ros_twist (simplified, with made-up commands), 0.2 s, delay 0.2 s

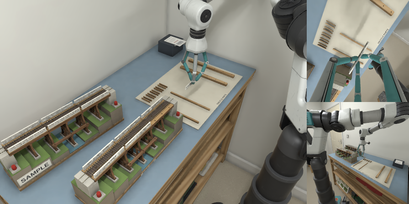R 245 -403 163, -2 2 -100, -74 67 3, 11, tips 0 -4 199, 13 7 200, -14 7 200. Base. Camera 500 480 817, -7 -75 -66, -100 9 0

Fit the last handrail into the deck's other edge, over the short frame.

twist: {linear: {x: 0.146, y: 0.175, z: 0.035}, angular: {x: 0.02, y: 0.03, z: 0.00}}
gripper: {position: 0.000}
thumb: {thumb_x: 0.000, thumb_y: 0.000, thumb_z: 0.000}
index: {index_x: 0.000, index_y: 0.000, index_z: 0.000}
middle: {middle_x: 0.000, middle_y: 0.000, middle_z: 0.000}
cmd_vel: {linear: {x: 0.000, y: 0.000}, angular: {z: 0.00}}
